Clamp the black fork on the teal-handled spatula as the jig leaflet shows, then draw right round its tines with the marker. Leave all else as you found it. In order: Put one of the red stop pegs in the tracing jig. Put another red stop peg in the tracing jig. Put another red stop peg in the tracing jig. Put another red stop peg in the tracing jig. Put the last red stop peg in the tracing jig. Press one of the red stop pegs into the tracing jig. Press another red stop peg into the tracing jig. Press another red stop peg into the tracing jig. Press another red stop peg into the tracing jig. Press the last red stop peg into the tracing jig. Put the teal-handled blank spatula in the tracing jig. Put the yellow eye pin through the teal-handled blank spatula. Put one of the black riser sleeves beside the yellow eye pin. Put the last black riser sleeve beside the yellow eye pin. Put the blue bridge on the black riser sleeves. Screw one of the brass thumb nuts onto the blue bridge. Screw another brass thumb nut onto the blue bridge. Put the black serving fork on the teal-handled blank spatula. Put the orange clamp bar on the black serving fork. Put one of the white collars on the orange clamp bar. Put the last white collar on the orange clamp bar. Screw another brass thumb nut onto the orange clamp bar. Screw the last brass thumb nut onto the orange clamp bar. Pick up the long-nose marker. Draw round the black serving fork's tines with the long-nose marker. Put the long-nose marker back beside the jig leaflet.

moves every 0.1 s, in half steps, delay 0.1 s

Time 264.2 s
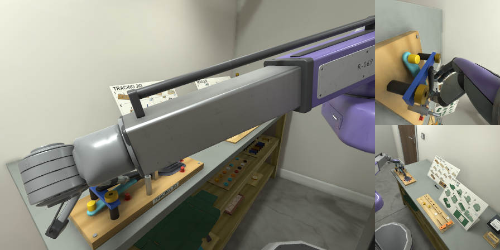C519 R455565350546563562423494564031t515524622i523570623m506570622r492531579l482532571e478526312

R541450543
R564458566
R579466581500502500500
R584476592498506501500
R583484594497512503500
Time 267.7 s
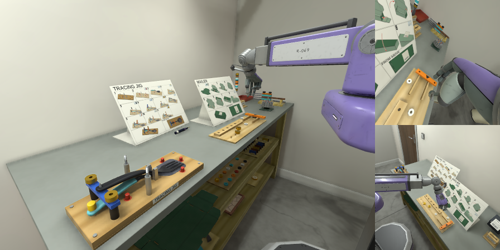C519 R597543519499600499572501569033t515524622i523571623m506572622r492531579l482532571e589491474

R566582556
R542594536
R521592519
R508570508
R502544504
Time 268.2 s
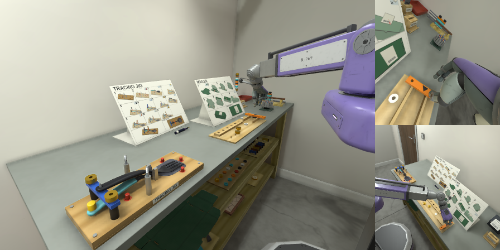C519 R612563531500600499572501569033t515524622i523571623m506572622r492531579l482532571e600509486

R500522500
R500506500
hold
R500500500
hold
hold
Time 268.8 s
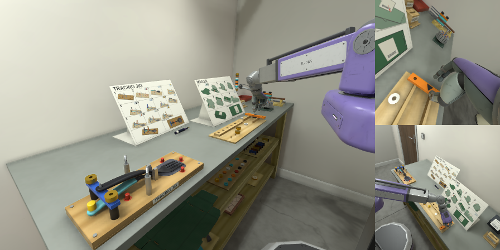C519 R612570532500600500572500569033t515524622i523571623m506572622r492531579l482532571e600514486

hold
hold
hold
R498500496
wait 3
R499508498
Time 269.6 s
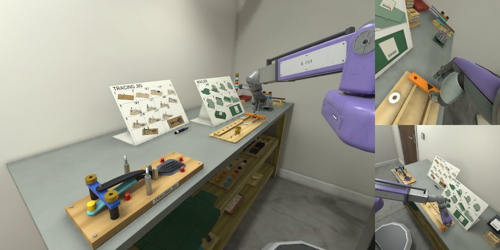C519 R612570532500600500572500569033t515524622i523571623m506572622r492531579l482532571e600514486

R499518498
R499524498
R499526498t500503499m500499500
R499524498t500506499i500496500m500496500
R499520498t500505500
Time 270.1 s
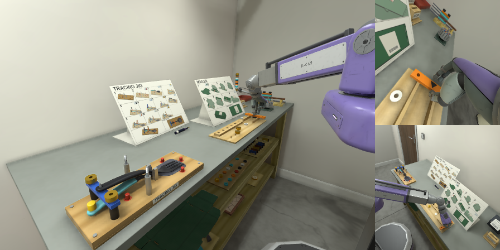C519 R612576531500600500572500569031t515525622i523571623m506571622r492531579l482532571e600518486

R500510500t500504500i500496500m500496500
R500502500t500503500i500496500m500496500
Rt500504500i500496500m500496500
Ri500496500m500496500
Rt501500500i500499500m500501500
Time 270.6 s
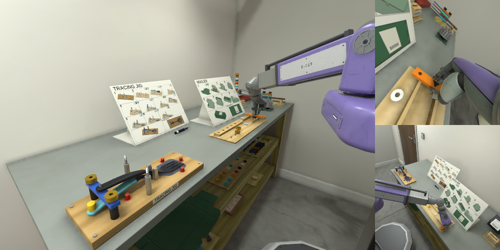C519 R612578531500600500572500569020t515530622i524565623m506565623r492531579l482532571e600521486

Rt501505498i500498499m500499499r500499498l501500499
Rt501509497i499496499m500497499r500499496l501499496
Rm500496499l502499496
R499496498i499495499m500496499r500499496l502499496
R499482498m500496499r500499496l502499496
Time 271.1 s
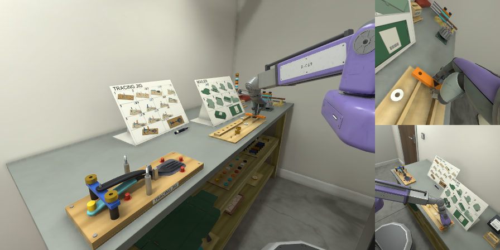C519 R612578531500600500572500569019t515532622i523565623m506565623r492531575l483531567e600521486

R497462499r500499496l501499496
R493430494r500499496l501499496
R483404486r500499496l500500497
R466394472496494500500r500499496l500500497
R447396460494488501500r500499496
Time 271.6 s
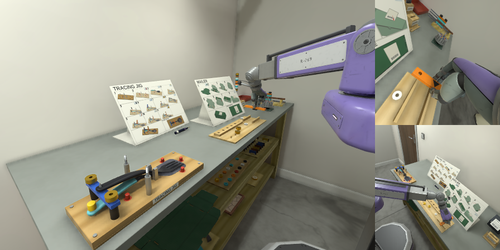C519 R609561529500600500572500570018t515531622i523565623m506565623r492529570l484530561e599509484

R430414446489478500500r500499496l500500498
R415436432485470500500
R405458424481460502500r500500496l500501499
R402474421479452503500
R401486419477444502500
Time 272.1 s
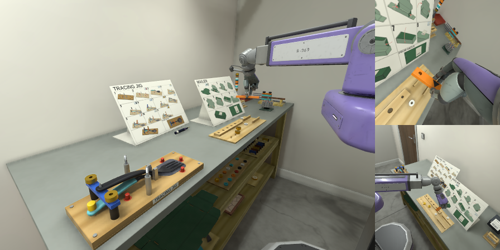C519 R588543513501599488551510586018t515531622i523565623m506565623r492528566l483530557e587491471

R398496418475438502500
R401504419476432504500
R402508417477424503500r499501498l501500500
R409510418480422504500
R413510418481422506500
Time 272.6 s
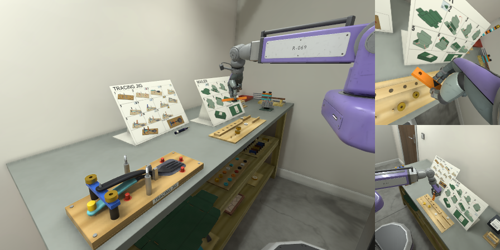C519 R562543490514595472492529595018t515531622i523565623m506565623r492529564l483531557e575487458

R419510422484422507500
R423508420486420508500
R427508419487422510500
R429508418487420510500
R433506418490422511500
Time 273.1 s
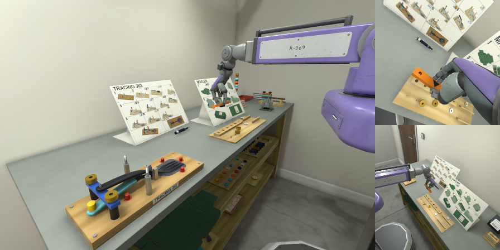C519 R541545469529593476431537562018t515531622i523565623m506565623r492529564l483531557e565488448

R436502415491422515500
R438500409492420517500
R437500408493422518500
R437498403494424520500
R438498399494424520500
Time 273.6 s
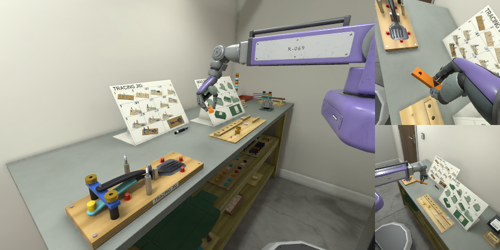C519 R524546446528596492404528497018t515531622i523565623m506565623r492529564l483531557e556489439

R437496397493426523500
R434494391493428525500
R434492389494434527500
R432492390493442525500
R431492393494456520500
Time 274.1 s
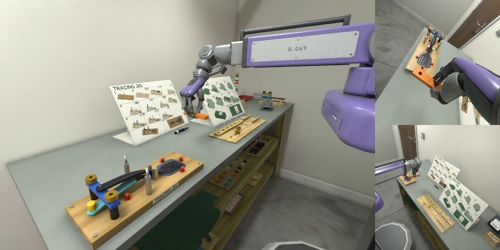C519 R505544418509600502422509438018t515531622i523565623m506565623r492529564l483531557e543491426

R429492394494470516500
R427492395495484509500
R425492395
R424496393
R424500393
